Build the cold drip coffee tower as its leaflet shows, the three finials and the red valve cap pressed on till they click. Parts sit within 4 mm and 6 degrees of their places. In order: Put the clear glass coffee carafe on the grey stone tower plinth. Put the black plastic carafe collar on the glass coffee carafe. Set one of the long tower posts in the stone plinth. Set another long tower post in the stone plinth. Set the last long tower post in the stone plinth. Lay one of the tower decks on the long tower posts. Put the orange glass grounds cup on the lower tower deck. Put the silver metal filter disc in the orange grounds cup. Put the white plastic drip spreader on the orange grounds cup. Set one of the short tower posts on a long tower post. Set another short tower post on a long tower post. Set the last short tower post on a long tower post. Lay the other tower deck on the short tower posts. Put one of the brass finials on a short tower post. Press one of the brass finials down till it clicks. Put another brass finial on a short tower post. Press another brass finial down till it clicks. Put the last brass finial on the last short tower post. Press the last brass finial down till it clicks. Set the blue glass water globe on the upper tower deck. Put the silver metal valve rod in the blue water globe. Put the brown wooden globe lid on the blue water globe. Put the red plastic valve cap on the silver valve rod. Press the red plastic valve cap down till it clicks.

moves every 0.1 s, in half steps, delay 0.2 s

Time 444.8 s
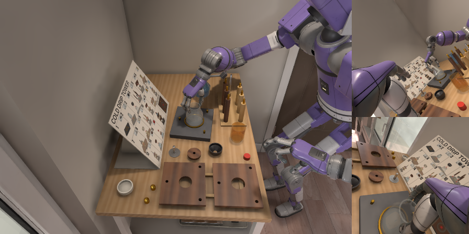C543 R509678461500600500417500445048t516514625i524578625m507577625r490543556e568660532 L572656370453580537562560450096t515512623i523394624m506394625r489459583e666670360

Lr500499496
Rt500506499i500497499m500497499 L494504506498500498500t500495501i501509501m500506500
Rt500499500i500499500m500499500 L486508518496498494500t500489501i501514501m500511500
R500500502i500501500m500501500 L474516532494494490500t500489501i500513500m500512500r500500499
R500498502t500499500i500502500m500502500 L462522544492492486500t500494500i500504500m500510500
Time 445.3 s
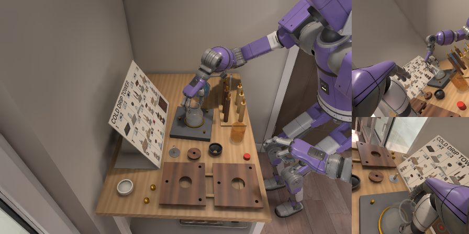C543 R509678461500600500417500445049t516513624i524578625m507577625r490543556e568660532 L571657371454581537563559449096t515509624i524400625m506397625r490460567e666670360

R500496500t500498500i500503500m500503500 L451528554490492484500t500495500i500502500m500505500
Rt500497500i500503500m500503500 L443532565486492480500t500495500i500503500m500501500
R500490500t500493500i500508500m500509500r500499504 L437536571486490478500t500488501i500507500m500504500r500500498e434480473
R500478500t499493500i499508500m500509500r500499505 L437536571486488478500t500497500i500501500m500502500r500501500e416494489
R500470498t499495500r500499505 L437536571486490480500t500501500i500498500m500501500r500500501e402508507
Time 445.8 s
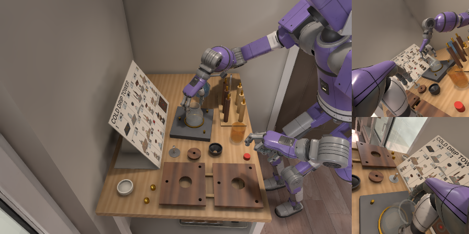C543 R510678461500600500416501445056t516510625i524582625m507581625r490543556e568660532 L559665385466591525575542449073t515497624i524411625m506408625r490460566e659665354

R498464498498498502500r500499505 L435536573486490478500r500500501e390516525
R492468494494496504500i500501500r500499505 L435538573486488478500i500498500e386520543
R484478492490492508500r500499504 L433538575484488478500
R478488488486490512500 L439536569486490480500
R474490486482488516500 L443532563488492482500
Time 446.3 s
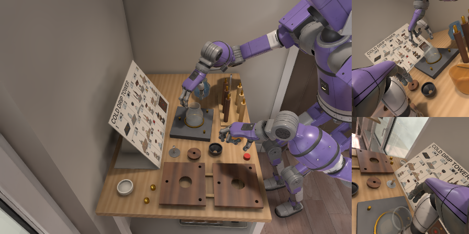C543 R508670460498600497418497443070t515504625i524589625m507589625r490541564e565657531 L542676405485598510587518454071t515496625i524410625m506410625r490460566e632667358

R470492482480486520500 L453530552490494484500
R468492482480484520500 L468528536492494490500
R472492484482486518500 L484528520496496494500
R476494486486488516500 L494530510
R482496490488492512500 L498522504
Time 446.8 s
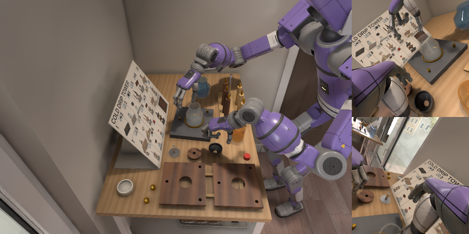C543 R500667455484597479428474435070t515504625i524589625m507589625r490540566e567659532 L530684418499600500591501459071t515496625i524410625m506410625r490460566e610668372

R486496492490494508500 L498512500
R492498496494496504500
hold
hold
hold
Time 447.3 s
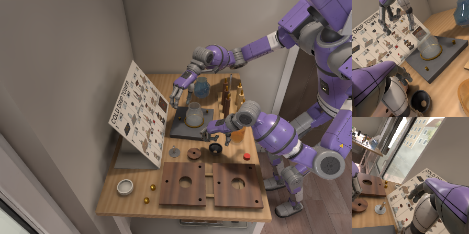C543 R496666453478593470435463434070t515504625i524589625m507589625r490540566e568661532 L530688418500600500591500459071t515496625i524410625m506410625r490460566e610669373

L502516500
L502532500
L500542498
L500544498498500500500
L500538500
L502528502
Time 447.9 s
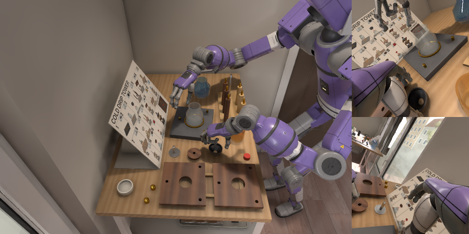C543 R496666453478593470435463434070t515504625i524589625m507589625r490540566e569661532 L530694418500600500591500459071t515496625i524410625m506410625r490460566e613671374

L500514500
hold
hold
hold
Lt500496500i500505500m500505500
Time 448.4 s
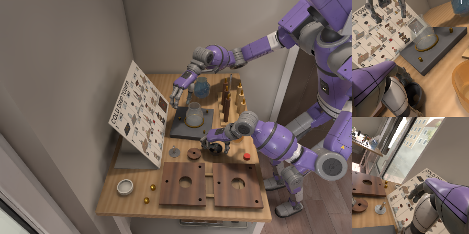C543 R496666453478593470435463434070t515504625i524589625m507589625r490540566e569661532 L530700418500600499591500459071t515496625i524410625m506410625r490460566e615673375

hold
Lt500496500i500505500m500505500
Lt500496500i500505500m500505500
Lt500496500i500505500m500505500
Lt500496500i500505500m500505500
Lt500496500i500505500m501505500
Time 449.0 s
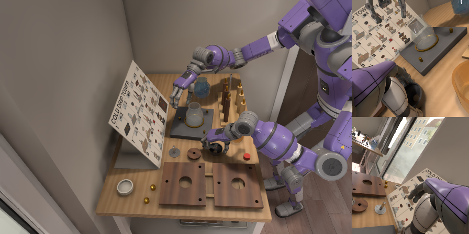C543 R496666453478593470435463434070t515504625i524589625m507589625r490540566e569661532 L530700418500600499591500459059t515491625i524417625m506417625r490460566e615673375

Lt500501500i500505500m501505500
Lt500499500i500501500m500501500
Lt500494500i500501500m500501500r500500499
R502490498500502500500 L500490500t500492500r500500497
R508474494498504502500 L500472500t500492499i500502499m500502499
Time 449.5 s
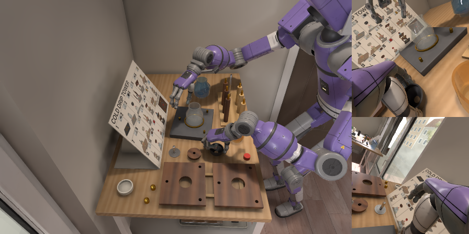C543 R496666453478593470435463434070t515504625i524589625m507589625r490540566e569661532 L530700418500600499591500459054t515491625i524422625m506421626r490460566e615673375

R512454488498506504500 L500450500i499503500m500504499r500500497
R518436484498510504500 L500430500i499504500r500500497
R522422480498514504500 L502416500t501494500
R524408476496516506500 L500402500r500499498
R526402474496516508500e468464472 L500402500
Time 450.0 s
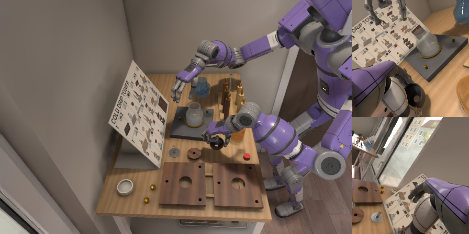C543 R499654450474592470432460439070t515504625i524589625m507589625r490540566e567659530 L530688418500600499591500459053t515488624i524421626m506421625r490460561e611670373

R526400476496516508500 L500412500
R524410478498514506500 L500434500
R522420478498512506500 L500450500
R516438482498510504500 L500472502
R512456488498508502500 L500488502
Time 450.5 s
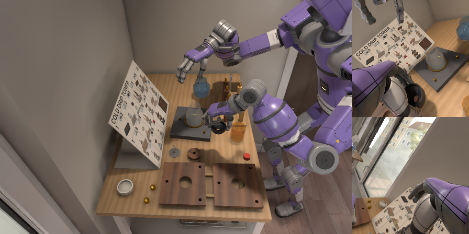C543 R505628444463589472426454451070t515504625i524589625m507589625r490540566e559650522 L530665418500600499591500459053t516489624i524421626m506421625r490459560e601661373

R506474494 L500498500
R502488496500502502500
R500498500
hold
hold
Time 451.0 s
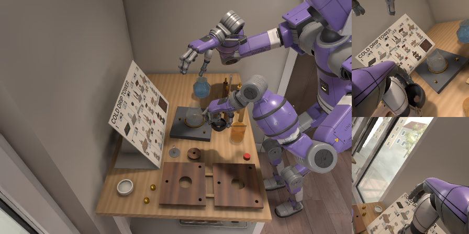C543 R507620441460588473425452455070t515504625i524589625m507589625r490540566e555644516 L530663418500600499591500459053t516489624i524421626m506421625r490459560e599659373

B500500495
B500500482
B500500465
B500500450
B500500441
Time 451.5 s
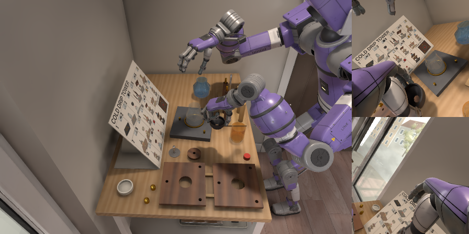C543 R507620447459588474423452458070t515504625i524589625m507589625r490540566e556644518 L529663423500600500590500455053t516489624i524421626m506421625r490459560e597659374

B501500439
B501500442
B500500454
B500500468
B500500485
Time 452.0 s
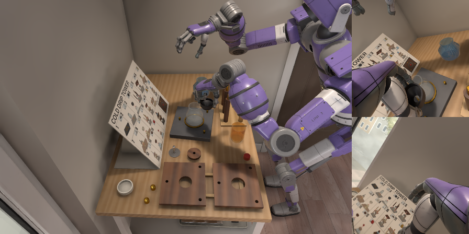C543 R506620480454587484416452476070t515504625i524589625m507589625r490540566e570644539 L522663452500600499578499437053t516489624i524421626m506421625r490459560e579659389

hold
hold
hold
hold
L492500502500494500500
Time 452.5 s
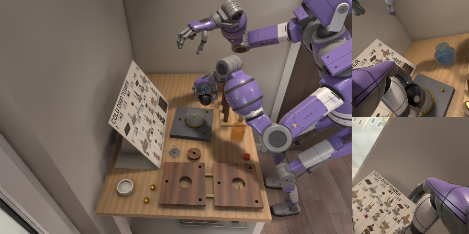C543 R507620486454588485415452479070t515504625i524589625m507589625r490540566e574644544 L522663458500600499575500434053t516489624i524421626m506421625r490459560e575659394

L483500505500488500500
L474500510500484500500
L468500512500480500500
L464500511501478502500
L465502510501478502500
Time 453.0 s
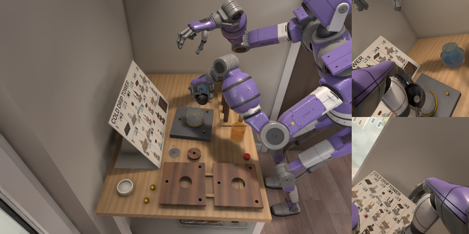C543 R507620486454588486415452479070t515504625i524589625m507589625r490540566e574644544 L517663459500600500581499442053t516489624i524421626m506421625r490459560e573658396

L474510510500482500500
L483518505500488500500
L490522503
L498522501
L500514500
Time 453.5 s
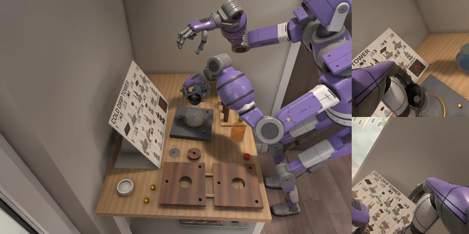C543 R507620487454588486415452479070t515504625i524589625m507589625r490540566e574644544 L510666461500600500589500455053t516489624i524421626m506421625r490459560e571658401

hold
hold
L500508500502498499500
L499514498504498501500
L499514498
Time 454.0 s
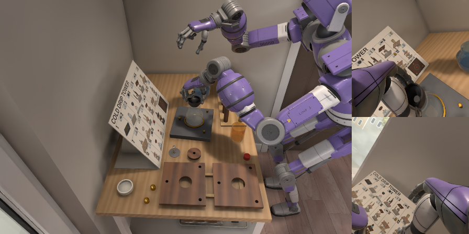C543 R507620486454588486415452479070t515504625i524589625m507589625r490540566e574644544 L510668461500600500589500455053t516489624i524421626m506421625r490459560e572659401

L500512500
L500512500
L500512500
L500512500
L500512500
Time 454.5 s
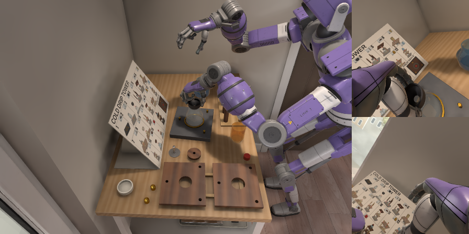C543 R507620486454588486415452479070t515504625i524589625m507589625r490540566e574644544 L510672461500600502590501456053t516489624i524421626m506421625r490459560e574661400

Lt499494500i500503500r500499499
L500504500
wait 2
Rt500505500i500495500m500494500 L500502500t500497500i500501500m500501500
Rt500510500i500489500m500489500 L500500500t500499500i500499500m500499500
Rt500511500i500488500m500488500 Lt500501500
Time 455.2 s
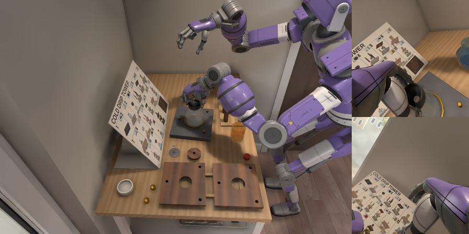C543 R507620486454588486415452479070t515504625i524589625m507589625r490540566e574644544 L510674461499600502590501456053t515489625i524421626m506421625r490458559e575662400

Rt500511500i500488500m500489500 L500496500t500502500i500498500m500498500
Rt500509500i500495500m500495500 L500484500t500503500i500498500m500498500
R502502499t500503500i500496500m500496500 L502470499t500503500i500497500m500497500
R509506495501496498500t500503500 L506460492503500503500t500508500i500490500m500491500r500501503
R520514490505490494500t500502499i500497499m500497499 L509462483504502505500t500505500m500491500r500501504
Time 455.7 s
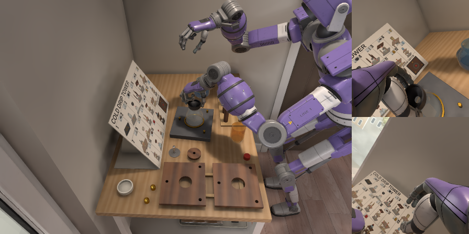C543 R507620486454588486415452479041t515518625i524574625m507574626r490540566e574644544 L510672461500600502590501456057t515491625i524419626m506419625r490458559e574662400

R530522483508486491500t500505499i500496499m500497499r500500498 L519480459507504510500r500501505
R539528476509484487500t500501500i500500501m499500500r500500501 L531502437513508517500m500498500r500501504
R547534469510478485500i500502501m500501501 L543518419517510522500
R554538465512474484500 L547524413518510524500
R557542467513474481500m500501500 L552526414518512524500r500500501
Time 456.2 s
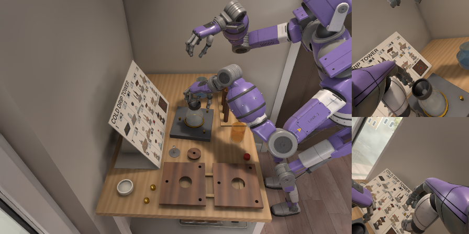C543 R515625482463592486415460466034t515522624i524571626m506571625r490540565e575645544 L515666451489599510587515453072t515497625i524409626m506410625r490459565e579663391

R557544467513474480500 L555528417518512524500
R556544465513474481500 L560526422518510524500
R556542465511474482500 L564524429517510522500
R558544464513474481500 L572524433516510520500e646470442
R556540465511474482500 L576524440514510519500e639464463
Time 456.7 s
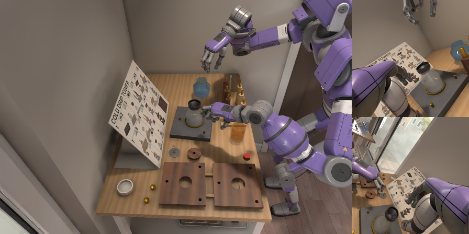C543 R531638473481598491421479442036t515521624i524573626m506572625r490540566e575648542 L530672429468591528575542449073t515497625i524409626m506410625r490460566e614669365

R551538468509476483500e497502488 L582524447514510519500e635466483
R544534472510480485500e494488502 L585522450513508517500e631486513
R532532480507486489500e497492503 L586522452513506515500e627518554
R519530488504490493500 L588522451513508517500
R511530495 L588524453514508519500
